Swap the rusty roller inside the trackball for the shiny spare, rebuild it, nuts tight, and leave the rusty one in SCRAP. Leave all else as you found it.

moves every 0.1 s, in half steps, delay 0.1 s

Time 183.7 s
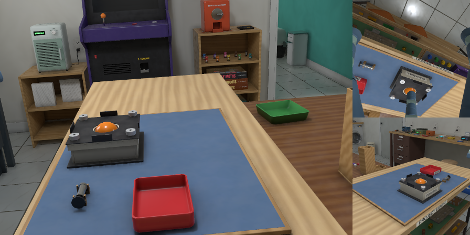C520 R390541420500600500500500600142t500418647i571541647m429541647e321440383

hold
B501501500
B503505501
B506511502
B509516503
B511521504
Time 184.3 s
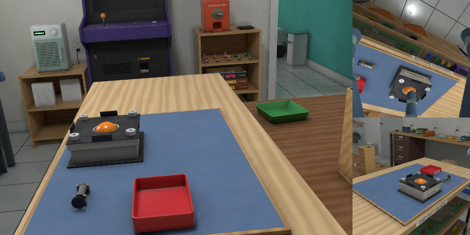C520 R390540422500600500500500600142t500418647i571541647m429541647e322440385

B514525505
B516529506
B517532506
B518533506
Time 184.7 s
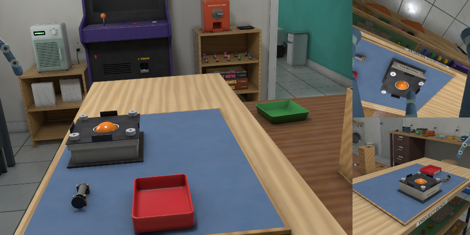C520 R396540434500600500498500600142t500418647i571541647m429541647e328440396

B519535507
B520536507
B520536507
B520536507
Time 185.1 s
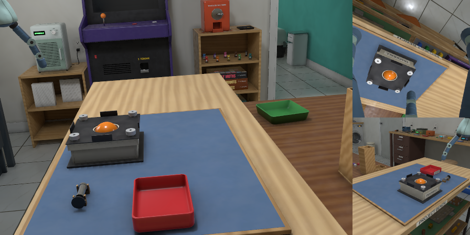C520 R403541451500600500496500600142t500418647i571541647m429541647e336440412

B519534507
B517532506
B515529505
B514525505
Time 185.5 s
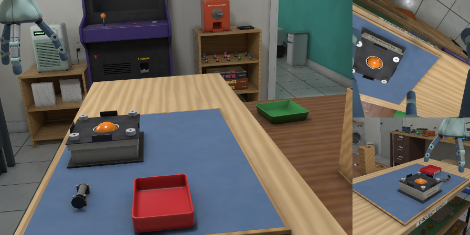C520 R410541468500600499494501600142t500418647i571541647m429541647e343440428

B512521504
B509516503
B506511502
B503506501
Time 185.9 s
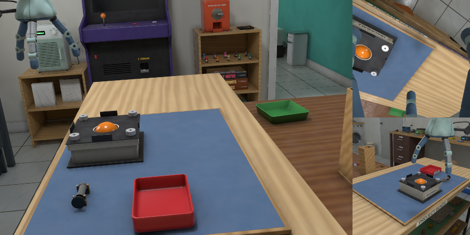C520 R414541479500600499493501600142t500418647i571541647m429541647e348440438

hold
hold
R516506486500536500500t500504500i496498500m504498500
R533512476500574500500t500512500i490494500m510494500
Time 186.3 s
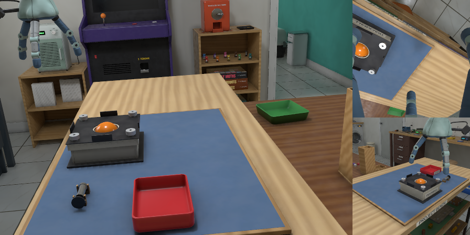C520 R415541481500600499493501600142t500418647i571541647m429541647e349440439

R541516471500590500500i490494500m510494500
R542516468500596500500t500509499i491495499m509495499
R544516468500600500500t500506500i491495500m509495500
R544516468500600498500t500506500i490495500m510495500
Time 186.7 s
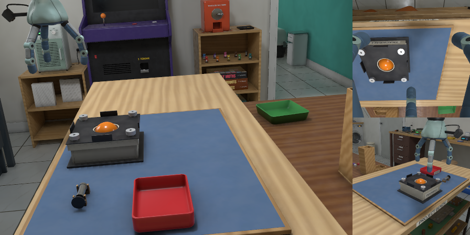C520 R423544474499600500553501585121t500431647i559534647m441534647e354441441

R544516468500600498500t500506500i490494500m510494500
R542516466500600500500t500507500i490494500m510494500
R544516466500600500500t500507500i490494500m510494500
R544518468500600500500t500508500i490494500m510494500
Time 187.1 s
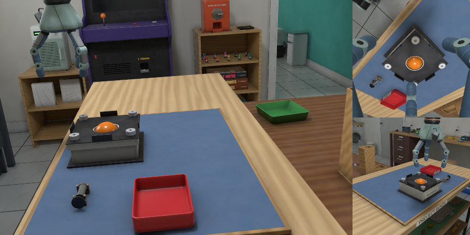C520 R432547467500600500597500524098t500439647i548528647m452527647e361443443

R542518468500600500500t500508500i490494500m510494500
R544516468500602498500t500509500i490494500m510494500
R544516466498600498500t500509500i489494500m511494500
R544516466498600500500t500511500i489494500m511494500
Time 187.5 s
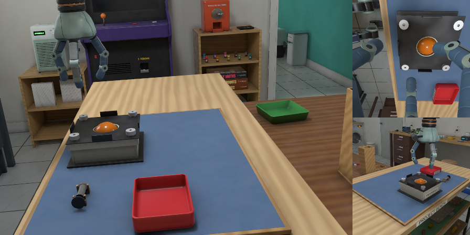C520 R442551460500600500586500450073t500449647i536521647m464521647e368445443

R544516468500600500500t500512500i489494500m511494500
R544518468500600498500t500512500i495497500m505497500
R542518468500600498500t500512500i495497500m505497500
R542516468500600500500t500512500i496498500m504498500
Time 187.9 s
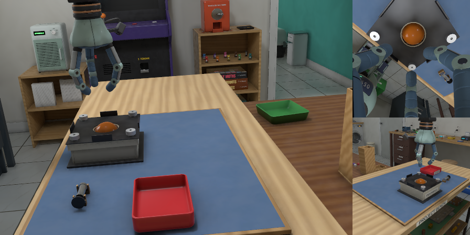C520 R452555453500600500527500404045t500463647i524514647m476514647e377449442

R544516468500600500500t500504499i493496498m507496498
R542516468500600500500t500516493i477486488m523487488
R540516469500598498500t500505498i494496497m506496497
R541520471500594498500t500514496i487492493m513492493
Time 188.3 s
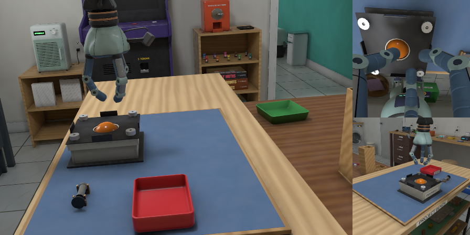C520 R461558446499600500453500412022t500476645i514508644m486508644e385454440

R535526473500592500500t500496504i512507506m488507506
R526532481500584500500
R515534490500560500500
R505532495500536500500t500497501
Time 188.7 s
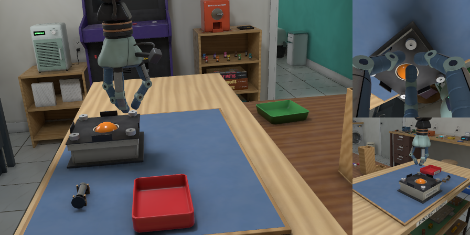C520 R469564440500600500408500461020t500479646i515508645m485508645e392460439

R500518500500516498500
Ri501501500
hold
R500500500
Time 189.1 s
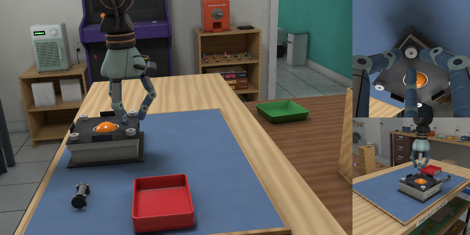C520 R469568440500600501403500478030t500477647i520511647m480511647e394461439

R500502500
R500512500498500502500
R498522502498498502500
R498526502
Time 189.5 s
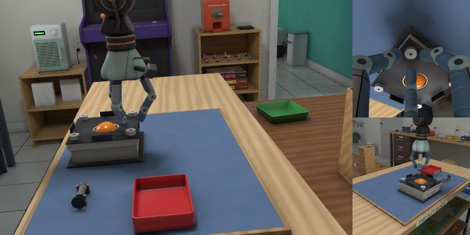C520 R469570440499600500403499477030t500477647i520512646m480511647e395462439

R498526502
R498524502
R500522500
hold
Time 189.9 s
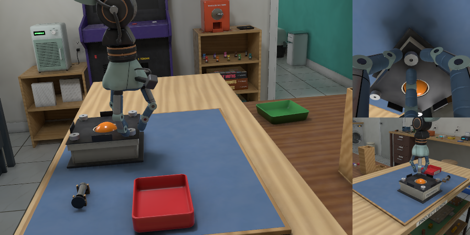C520 R469576440499600500403499477030t500477647i520512646m480511647e397464439

hold
R500500500
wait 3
Rt500505500i496498500m504498500
hold
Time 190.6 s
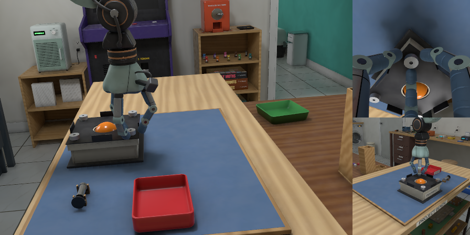C520 R469577440499600500403499477030t500477647i520512646m480511647e398464439

Rt500505500i496498500m504497500
Rt500505500i496497500m504497500
Rt500505500i496497500m504497500
Rt500501500i496497500m501500500
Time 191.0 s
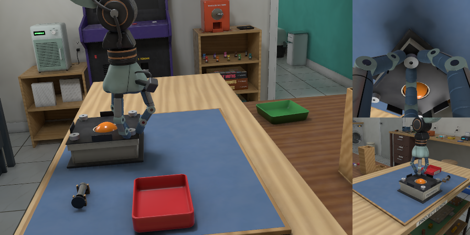C520 R469576440500600500403499477020t500482647i516509647m484509647e398464439

Rt500503498i497498498m504498498
Rt500509496i491495495m510494495
Rt500511495i489494493m513492493
hold
R500500500500474500500
R500500500500430500500
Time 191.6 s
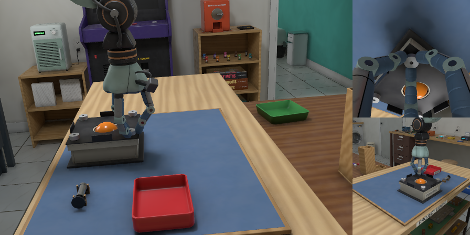C520 R469577440500600500403499476016t500484647i514508646m486508647e398464439

R500500500500400500500m512494494
R500498500500392500500i489492494m514494493
R500498500500392500500t500511495i488491493m515493492
R500500498500390500500t500513494i486491492m517492491
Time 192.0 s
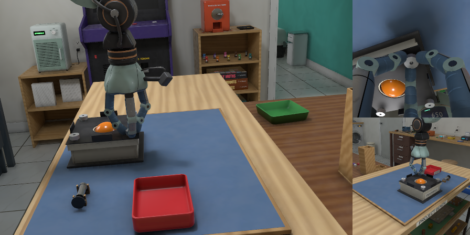C520 R469577440499600500438499422016t500484647i513508646m485507647e398464439

R500500498500390500500i485490491m517492490
R500498500500390500500
R500498500500390500500
R500498500500388500500
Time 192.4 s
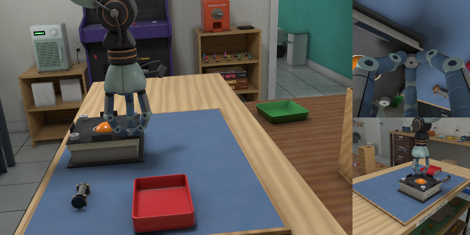C520 R469577440499600499515499401015t500484647i514508646m486507646e398464439

R500498500500390502500
R500498500502390502500
R500498500502390500500
R500498500500390500500
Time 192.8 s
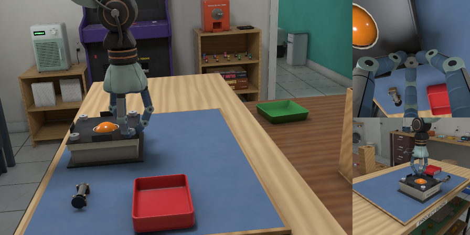C520 R469576440499600500584501445015t500485647i514508646m486507646e398465439

R500498500500390500500
R500498500500390500500
R500498500500390500500
R500498500500390500500
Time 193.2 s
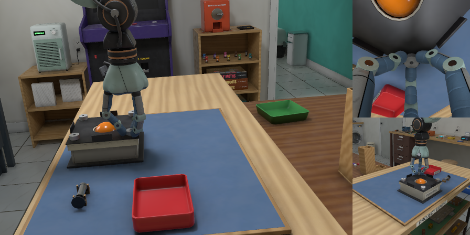C520 R469576440499600499597501525015t500485647i514508646m486507646e398464439

R500498500502390500500
R500498500502392500500
R500498500500392500500m517493491
R500498500500388500500
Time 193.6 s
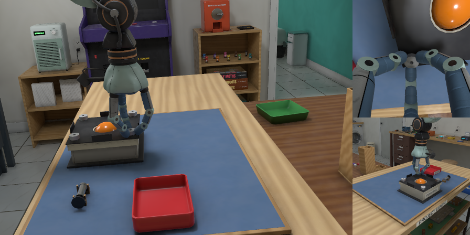C520 R469576440499600500547500588015t500485647i514508646m486507646e398464439

R498498500500388500500
R498498500500390500500
R498498500500390500500
R498498500500390500500
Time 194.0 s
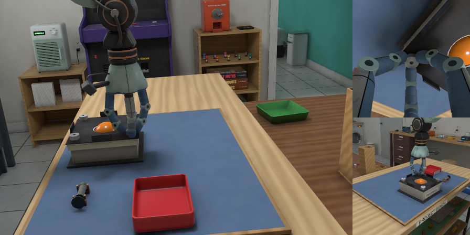C520 R469576440499600500465500594015t500485646i514508646m486508646e398464439

R498498500500390500500
R498498500500390500500
R498498500500414500500
R500498498500460500500
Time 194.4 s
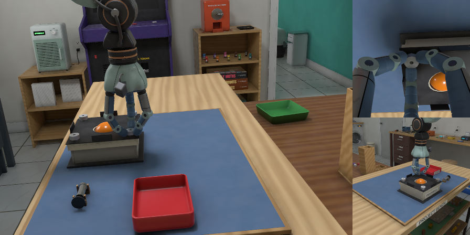C520 R469576440499600499407500537015t500485647i514508646m486508646e398464439

hold
hold
Rt500510495i488492493m513495493
R498498500500510500500t500503498i496497498m505498498
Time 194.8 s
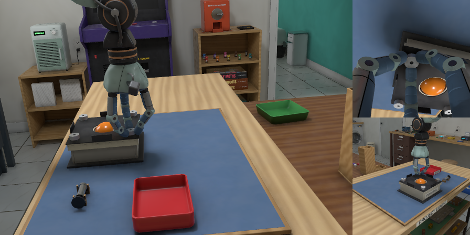C520 R469576440499600499402499520015t500485647i514508646m486508646e398464439

R498498500500548500500t500499500i501501500m499500500
R500498498500584500500t500497500i503502500m497501500
R500500498500600500500t500497500i503503500m496502500
R500500500500602500500
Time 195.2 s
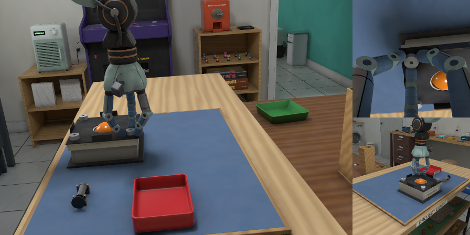C520 R469576440499600500420500560021t500482647i516509646m484509647e398464439

R500500500500602500500t500498500i501501500
R500500500500602500500
R500500500500604500500
R500500500500602500500
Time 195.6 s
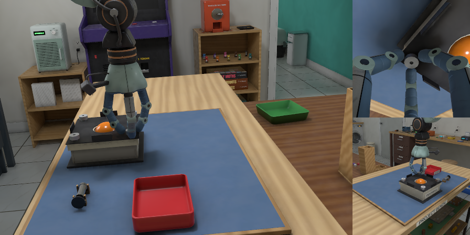C520 R469576440499600500485500599025t500479647i518510646m482510647e398464439

R500500500500604502500
R500500500500602502500
R500500500498602500500
R500500500498602500500
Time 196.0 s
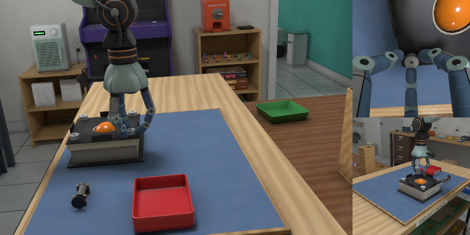C520 R469576440499600500559501581025t500479647i518510646m482510647e398464439

R500500500500604500500
R500500500500604500500i501500500
R500500500500602500500
R500500500500602500500
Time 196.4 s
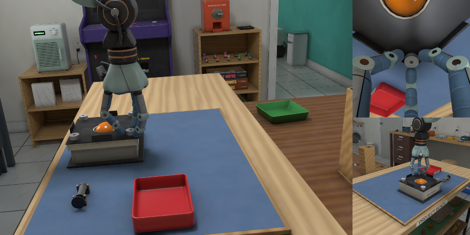C520 R469576440499600500599501516025t500479647i518510646m482510647e398464439

R500500500500604500500
R500500500500602500500
R500500500498602500500
R500500500498604500500
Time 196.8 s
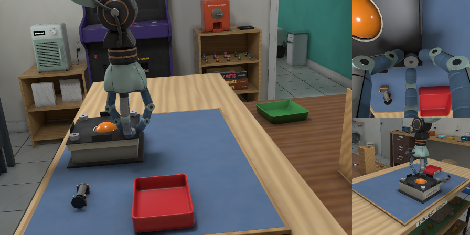C520 R469576440499600500581501441026t500479647i518510646m482510647e398464439

R500500500500604500500
R500500500500604500500
R500500500500602500500
R500500500500594500500
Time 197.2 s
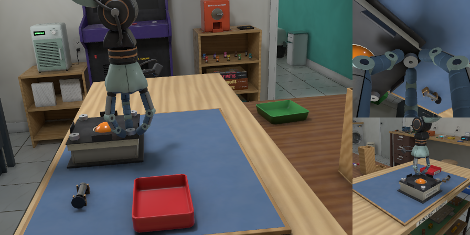C520 R469576440499600500516500401026t500479647i519510646m482510647e398465439

R500500500498558500500
R500500500498520500500
hold
hold
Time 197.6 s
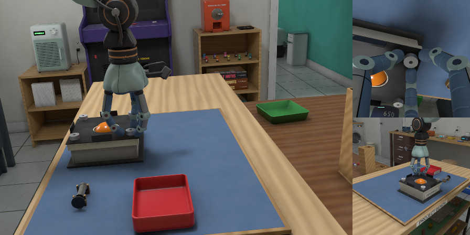C520 R469576440499600499479499402026t500479647i519510646m482510647e398465439

Rt500505500i496498500m505497500
hold
Rt500505500i496498500m505497500
Rt500500499i496498500m501500499
Rt500500499i496498500
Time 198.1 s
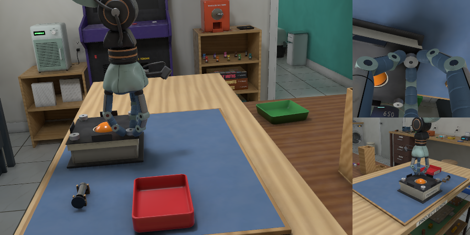C520 R469576440499600499480499402019t500483647i515508647m485509647e398465439

Rt500505498i497498498m506497497
Rt500509497i493496496m510494496
hold
R500500500500492500500
R500500500502456500500m508494496
R500500500502418500500
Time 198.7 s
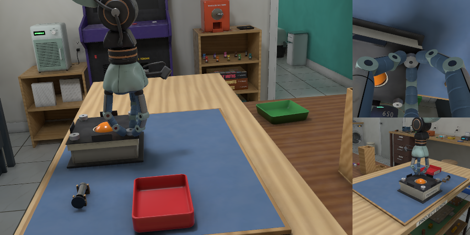C520 R469576440499600499482499402016t500484647i514508646m486509647e398465439

R500500500500400500500i494495496
R500500500500396500500t500508497i493494496m510494495
R498500500500396500500t500509496i492493495m511493494
R498500500502398500500t500510496i491493495m512493494
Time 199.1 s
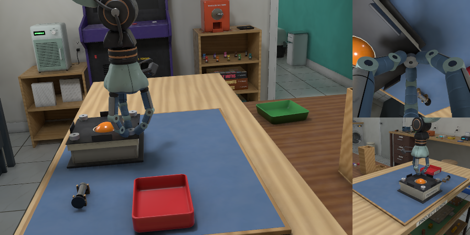C520 R469576440499600499549500413016t500484647i513509646m486508647e398465439

R500500500502396500500
R500500500500396500500m511492494
R500500500500396500500
R500500500500398500500
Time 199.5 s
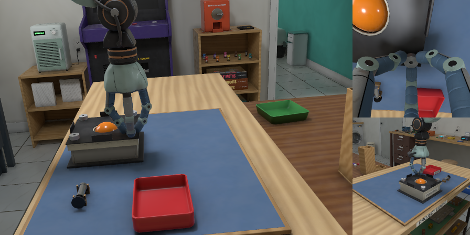C520 R469576440499600500596501473016t500484647i513509646m486508647e398464439

R500500500500396500500
R500500500500396500500
R500500500500398500500
R500500498500396500500i491492494
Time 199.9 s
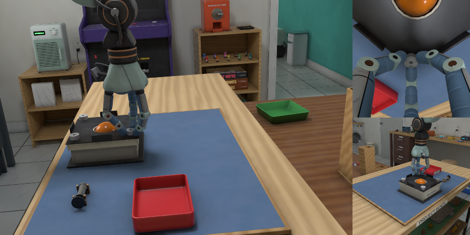C520 R469576440499600499587501549016t500484647i513509646m486508647e398464439

R500500498502396500500
R500500500502396502500
R500500500500396500500
R500500500500396500500
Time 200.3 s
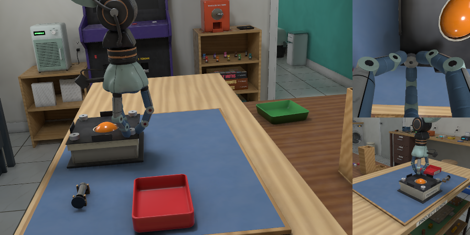C520 R469576440499600500527500596016t500484647i513508646m486508647e398464439

R500500500500396500500
R500500498500396500500
R500500500500398500500
R500500500500396500500
